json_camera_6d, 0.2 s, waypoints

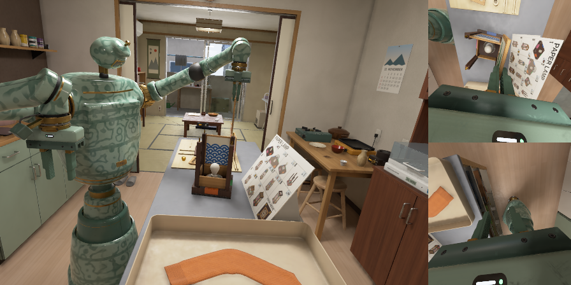R -382 79 607, -8 95 30, -100 -6 -6, 40. L 97 -199 1095, -8 95 29, 99 11 -9, 5. Base. Camera 1405, 7 -95 -30
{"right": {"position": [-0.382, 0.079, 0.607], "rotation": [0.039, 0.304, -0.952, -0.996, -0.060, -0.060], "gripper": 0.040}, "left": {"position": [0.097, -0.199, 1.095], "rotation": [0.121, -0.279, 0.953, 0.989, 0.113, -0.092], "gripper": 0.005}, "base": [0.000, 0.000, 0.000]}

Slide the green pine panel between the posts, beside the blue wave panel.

{"right": {"position": [-0.383, 0.078, 0.608], "rotation": [0.039, 0.304, -0.952, -0.996, -0.059, -0.060], "gripper": 0.040}, "left": {"position": [0.097, -0.200, 1.096], "rotation": [0.120, -0.279, 0.953, 0.989, 0.112, -0.092], "gripper": 0.000}, "base": [0.016, -0.028, 0.002]}
